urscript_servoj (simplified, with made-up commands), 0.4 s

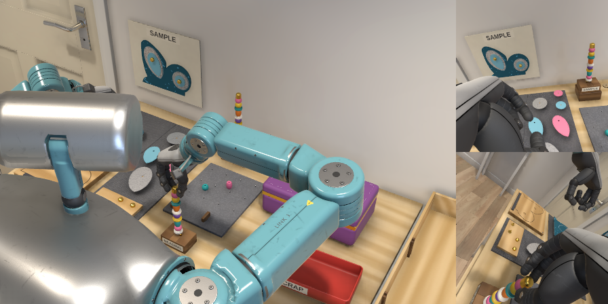R joints 112 21 -92 110 88 -53 19, 426 58 174, 0 0 -100, 28 96 0, 18, tips 15 31 124, 24 63 125, 7 63 125. L joints 48 60 -12 127 62 -87 72, 512 281 220, 18 -47 -87, -94 -35 0, 10, tips 18 -29 106, 18 -65 108, 6 -44 74. Torso joints 226. Base. Camera -341 -551 1026, 68 41 -61, 52 -85 0
right: servoj([1.9500, 0.3705, -1.6104, 1.9272, 1.5436, -0.9210, 0.3300])
right: rq_move(208)
right: set_thumb([0.015, 0.031, 0.124])
right: set_index([0.024, 0.063, 0.125])
right: set_middle([0.007, 0.063, 0.125])
left: servoj([0.8454, 1.0488, -0.2058, 2.2230, 1.0736, -1.5151, 1.2575])
left: rq_move(228)
left: set_thumb([0.018, -0.029, 0.106])
left: set_index([0.018, -0.065, 0.108])
left: set_middle([0.006, -0.044, 0.074])
set_torso([0.226])
set_base([0.000, 0.000, 0.0000])

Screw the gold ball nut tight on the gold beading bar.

right: servoj([1.7989, 0.2517, -1.4583, 1.5655, 2.0312, -1.2087, -0.7735])
right: rq_move(209)
right: set_thumb([0.015, 0.030, 0.124])
right: set_index([0.024, 0.062, 0.125])
left: servoj([0.8451, 1.0497, -0.2046, 2.2239, 1.0748, -1.5152, 1.2578])
left: set_thumb([0.018, -0.029, 0.107])
left: set_index([0.018, -0.065, 0.107])
set_base([0.000, 0.000, -0.0001])
